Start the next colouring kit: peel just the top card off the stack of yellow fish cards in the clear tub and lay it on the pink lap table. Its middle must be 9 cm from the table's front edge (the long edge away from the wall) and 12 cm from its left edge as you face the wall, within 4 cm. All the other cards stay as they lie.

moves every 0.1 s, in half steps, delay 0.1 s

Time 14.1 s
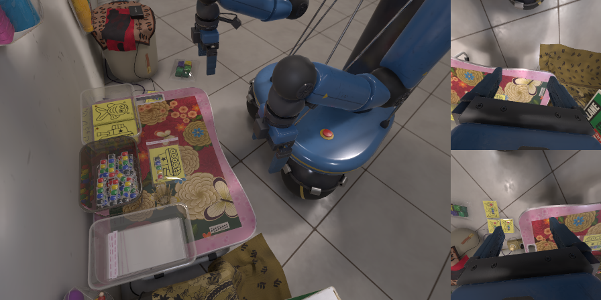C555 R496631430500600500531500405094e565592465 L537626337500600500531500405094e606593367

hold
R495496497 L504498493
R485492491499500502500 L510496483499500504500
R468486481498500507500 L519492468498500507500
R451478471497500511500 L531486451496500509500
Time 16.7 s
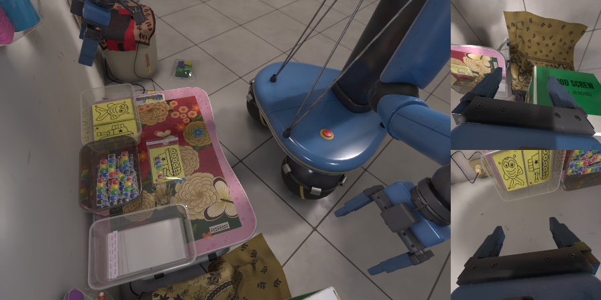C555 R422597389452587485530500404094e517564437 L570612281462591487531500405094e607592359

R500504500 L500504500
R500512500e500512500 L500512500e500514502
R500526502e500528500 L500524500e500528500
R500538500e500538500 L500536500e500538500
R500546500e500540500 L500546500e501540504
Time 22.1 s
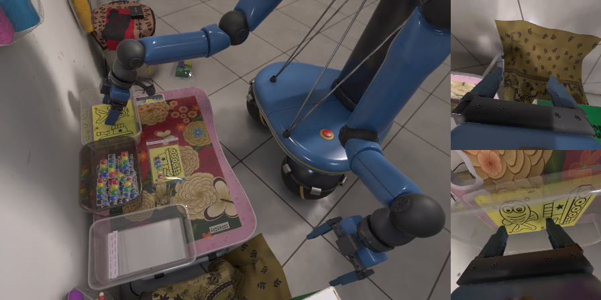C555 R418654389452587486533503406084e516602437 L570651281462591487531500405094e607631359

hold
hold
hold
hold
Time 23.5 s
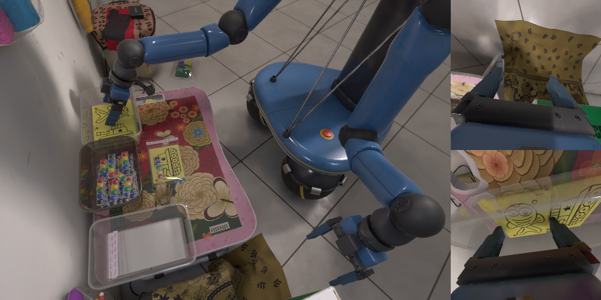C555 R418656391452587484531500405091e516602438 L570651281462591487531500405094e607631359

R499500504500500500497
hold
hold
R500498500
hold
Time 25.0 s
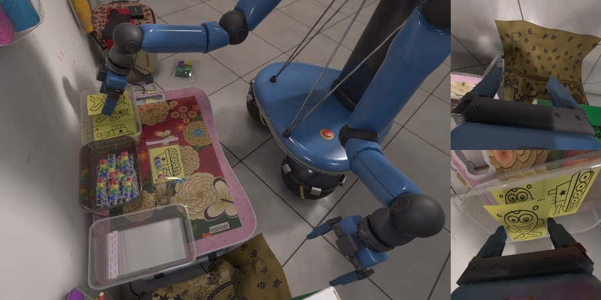C555 R418646392452586484531500405085e516603439 L570651281462591487531500405094e607631359

R502472500
R502486500
hold
hold
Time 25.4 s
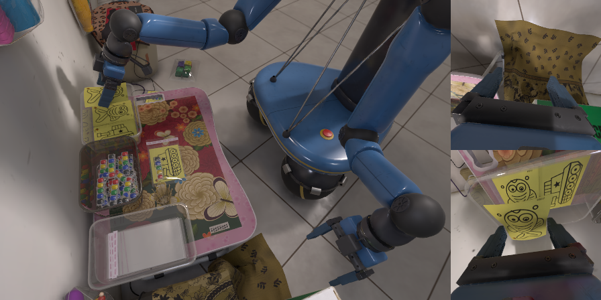C555 R418637392452587484531500405085e516602438 L570651281462591487531500405094e607631359

hold
R506498492
R516498483500498500500
R530496474
R544496462500498500500
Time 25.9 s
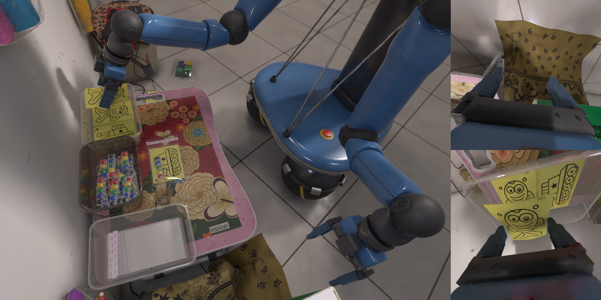C555 R420637391452587484532500405085e516602438 L570651281462591487531500405094e607631359

R557496450500496500500
R568494441500496500500
R574494436500496500500
R576492433500496500500
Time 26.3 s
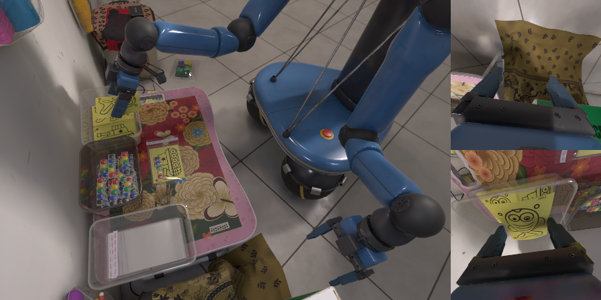C555 R432636380453587483534500406085e523606434 L570651281462591487531500405094e607631359

R578494433500496498500
R578496433500496498500
R578498433500496500500
R578498433500496500500
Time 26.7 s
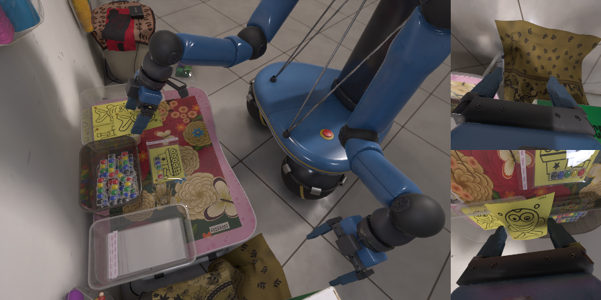C555 R449634365454587482537500407085e531609428 L570651281462591487531500405094e607631359

R576498433500496500500
R578498433500496500500
R578500433500496500500
R578502433500496500500
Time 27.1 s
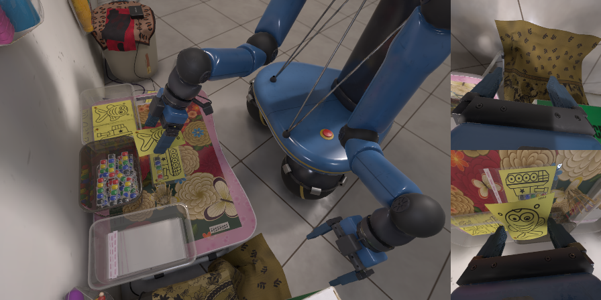C555 R467634349454587480540500408085e539609422 L570651281462591487531500405094e607631359

R578504433500496500500
R577504431498496499500
R576504433500496498500
R576508435500496500500
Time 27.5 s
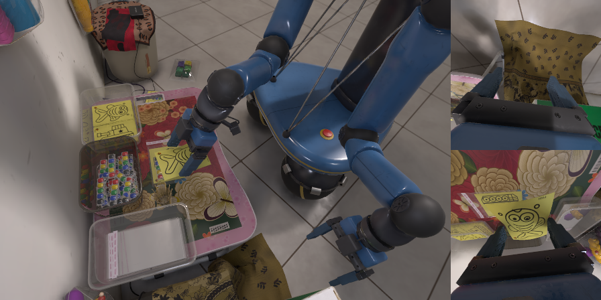C555 R484635334455586479542500409085e546606414 L570651281462591487531500405094e607631359

R574518436500496500500
R571534438500496500500
R554554453
R534572471
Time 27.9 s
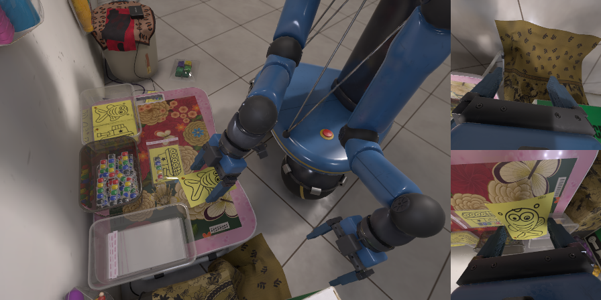C555 R500640319455587478545501411085e553601406 L570651281462591487531500405094e607631359

R517574485
R505564497
R500544500
R499528502
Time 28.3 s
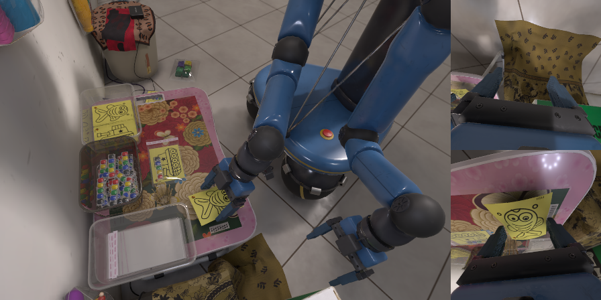C555 R505655315455587478545501411085e555600404 L570651281462591487531500405094e607631359

R498512500
hold
R500498500
hold
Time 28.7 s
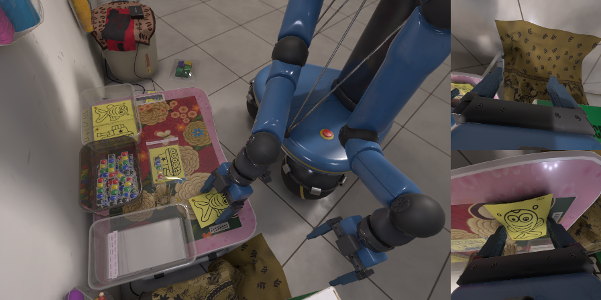C555 R505659315455587478545500411085e555600404 L570651281462591487531500405094e607631359

R500500500500498500509
hold
hold
hold
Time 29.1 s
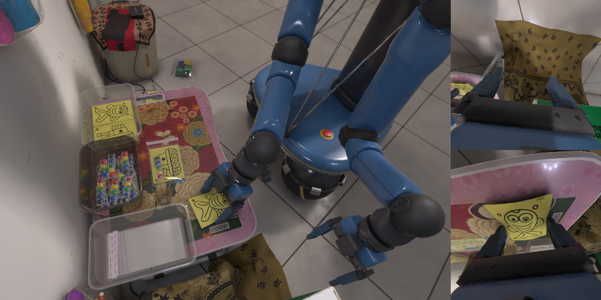C555 R505659315455587477546500411091e555600404 L570651281462591487531500405094e607631359

R500498500
R500490500
R500480500
R502464501
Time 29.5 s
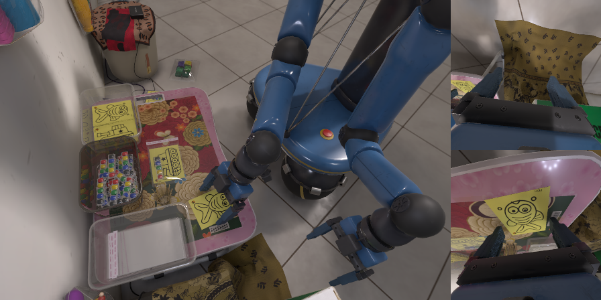C555 R505657315455587477546500411094e555600404 L570651281462591487531500405094e607631359

R505450503
R507438504
R510430506
R510434506
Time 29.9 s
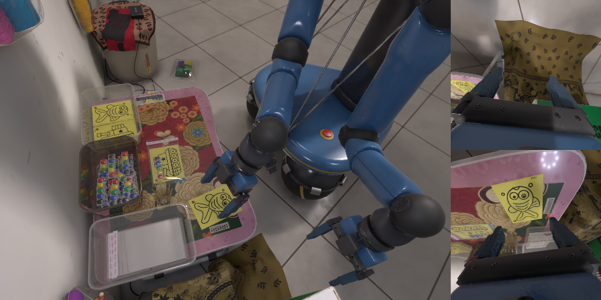C555 R506646316455587477546500411094e555601405 L570651281462591487531500405094e607631359

R509444504
R509460504
R505476503
R502490501
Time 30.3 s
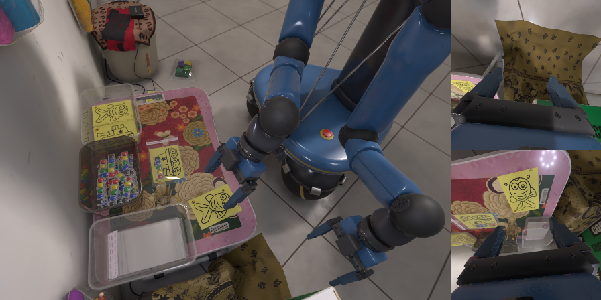C555 R508635317455587477546500411094e556601405 L570651281462591487531500405094e607631359

hold
hold
hold
hold
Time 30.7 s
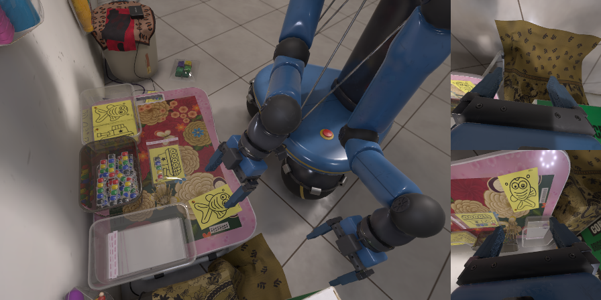C555 R508634317455587477546500411094e556601405 L570651281462591487531500405094e607631359

hold
hold
hold
hold
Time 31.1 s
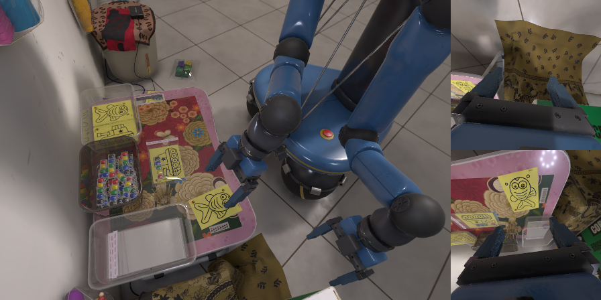C555 R508634317455587477546500411094e556601405 L570651281462591487531500405094e607631359

done
